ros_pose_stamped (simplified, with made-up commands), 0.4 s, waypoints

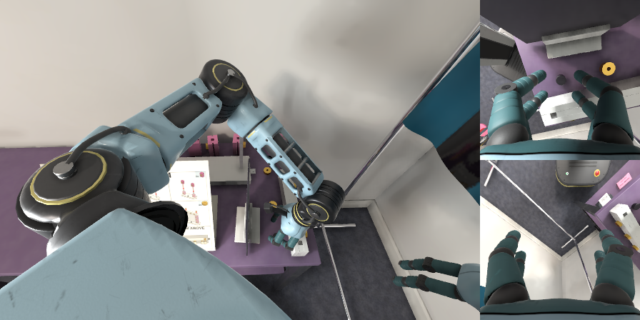R 368 -184 986, 0 0 -100, 0 100 0, 112, tips 19 -66 131, 19 66 131, -19 66 131, -19 -66 131. L 335 114 818, -14 24 -96, 86 51 0, 39, tips 19 28 131, 19 -28 131, -19 -28 131, -19 28 131. Base. Head 44 52. Camera 108 51 1416, 44 43 -79, 69 -72 0
right_pose: {position: {x: 0.3681, y: -0.1837, z: 0.9857}, orientation: {x: 0.000, y: -1.000, z: 0.000, w: 0.001}}
right_gripper: {position: 0.1117}
right_thumb: {thumb_x: 0.0186, thumb_y: -0.0658, thumb_z: 0.1312}
right_index: {index_x: 0.0186, index_y: 0.0657, index_z: 0.1312}
right_middle: {middle_x: -0.0186, middle_y: 0.0657, middle_z: 0.1312}
right_ring: {ring_x: -0.0186, ring_y: -0.0657, ring_z: 0.1312}
left_pose: {position: {x: 0.3350, y: 0.1143, z: 0.8178}, orientation: {x: -0.491, y: -0.860, z: -0.069, w: 0.123}}
left_gripper: {position: 0.0393}
left_thumb: {thumb_x: 0.0186, thumb_y: 0.0278, thumb_z: 0.1313}
left_index: {index_x: 0.0186, index_y: -0.0276, index_z: 0.1308}
left_middle: {middle_x: -0.0186, middle_y: -0.0276, middle_z: 0.1308}
left_ring: {ring_x: -0.0186, ring_y: 0.0276, ring_z: 0.1308}
base: {forward: 0.0000, left: 0.0000, turn_left: 0.000}
head: {pan: 0.764, tilt: 0.906}

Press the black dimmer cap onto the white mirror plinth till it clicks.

right_pose: {position: {x: 0.3680, y: -0.1836, z: 0.9856}, orientation: {x: 0.000, y: -1.000, z: 0.000, w: 0.001}}
left_pose: {position: {x: 0.3357, y: 0.1133, z: 0.8137}, orientation: {x: -0.491, y: -0.860, z: -0.068, w: 0.119}}
left_gripper: {position: 0.0395}
left_thumb: {thumb_x: 0.0186, thumb_y: 0.0280, thumb_z: 0.1313}
left_index: {index_x: 0.0186, index_y: -0.0280, index_z: 0.1308}
left_middle: {middle_x: -0.0186, middle_y: -0.0280, middle_z: 0.1308}
left_ring: {ring_x: -0.0186, ring_y: 0.0279, ring_z: 0.1308}
head: {pan: 0.762, tilt: 0.906}
